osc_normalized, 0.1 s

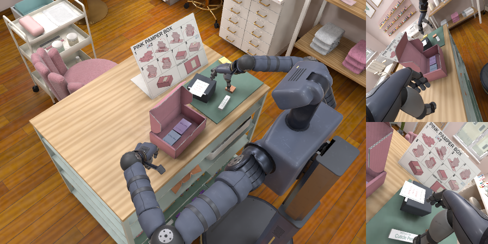R 521 -219 992, 0 0 -100, 100 4 0, 87, tips 15 -4 124, 21 98 126, 4 98 125, -13 99 122, -27 99 105. L 412 334 1033, 4 -8 -100, -43 90 -9, 37, tips 15 -21 124, 21 -73 125, 4 -73 125, -12 -73 121, -27 -75 109. Base. Camera -128 748 2233, 40 -43 -81, -71 -71 3

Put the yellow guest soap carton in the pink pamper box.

[0.081, -0.118, 0.002, 0.000, 0.004, -0.018, -0.81, 0.000, 0.000, 0.000, 0.000, 0.000, 0.000, 0.000, 0.000, 0.000, 0.000, 0.000, 0.000, 0.000, 0.000, 0.000, 0.000, 0.000, 0.000, 0.000, 0.000, 0.000, 0.23, 0.000, 0.000, 0.000, 0.000, 0.000, 0.000, 0.000, 0.000, 0.000, 0.000, 0.000, 0.000, 0.000, 0.000, 0.000, 0.000, 0.000, 0.000]
